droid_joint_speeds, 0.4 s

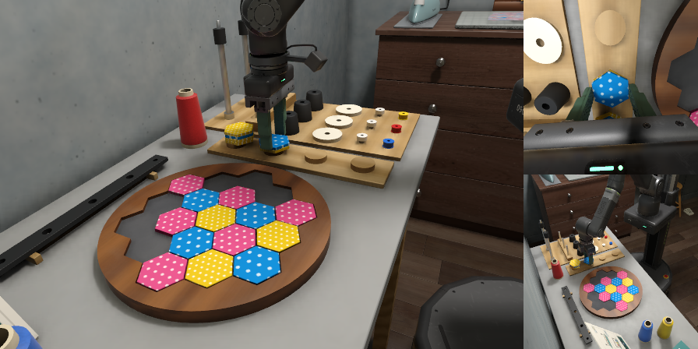R joints -4 58 78 0 44 24, 618 -26 42, 0 0 -100, 33 94 0, 54. Torso joints 508. Camera 556 608 334, 12 -85 -51, -99 -10 -7

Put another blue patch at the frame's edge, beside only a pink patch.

[-0.10, -0.04, -0.16, 0.00, 0.20, 0.10, 0.55, 0.000]
